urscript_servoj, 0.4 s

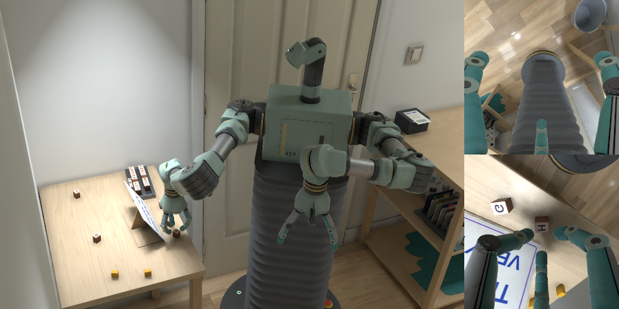R joints 92 9 130 139 101 75 -27, 196 -422 55, 0 0 -100, 86 52 0, 34, tips 0 -21 146, 23 13 146, -23 13 146. L joints 103 14 -81 88 -123 129 -30, 486 20 358, 0 0 -100, 50 -87 0, 142, tips 0 82 147, 71 -41 147, -71 -41 147. Torso joints 417. Base. Camera 1628 -70 1361, -82 -9 -56, -13 99 4
servoj([1.5977, 0.1553, 2.2760, 2.4237, 1.7653, 1.3114, -0.4757]) # right
rq_move(195) # right
set_thumb([0.000, -0.021, 0.146]) # right
set_index([0.023, 0.013, 0.146]) # right
set_middle([-0.023, 0.013, 0.146]) # right
servoj([1.8013, 0.2478, -1.4054, 1.5428, -2.1552, 2.2480, -0.5150]) # left
rq_move(0) # left
set_thumb([0.000, 0.082, 0.147]) # left
set_index([0.071, -0.041, 0.147]) # left
set_middle([-0.071, -0.041, 0.147]) # left
set_torso([0.417])
set_base([0.000, 0.000, 0.0000])

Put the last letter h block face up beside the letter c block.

servoj([1.5359, 0.1465, 2.3120, 2.3827, 1.8036, 1.3263, -0.4896]) # right
rq_move(188) # right
set_thumb([0.000, -0.027, 0.146]) # right
set_middle([-0.022, 0.013, 0.146]) # right
set_base([0.000, 0.000, -0.0002])
